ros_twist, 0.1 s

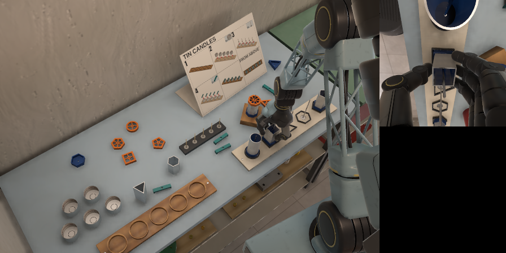R 559 -175 78, 2 0 -100, 99 16 2, 36, tips 0 -30 176, 30 25 178, 0 30 178, -30 26 178. Base. Camera -69 531 1349, 52 -27 -81, -46 -89 0

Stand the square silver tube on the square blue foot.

twist: {linear: {x: 0.000, y: 0.000, z: 0.000}, angular: {x: 0.00, y: 0.00, z: 0.00}}
gripper: {position: 0.021}
thumb: {thumb_x: 0.000, thumb_y: 0.000, thumb_z: 0.000}
index: {index_x: 0.000, index_y: 0.000, index_z: 0.000}
middle: {middle_x: 0.000, middle_y: 0.013, middle_z: 0.001}
ring: {ring_x: 0.000, ring_y: 0.000, ring_z: 0.000}
cmd_vel: {linear: {x: 0.000, y: 0.000}, angular: {z: 0.00}}
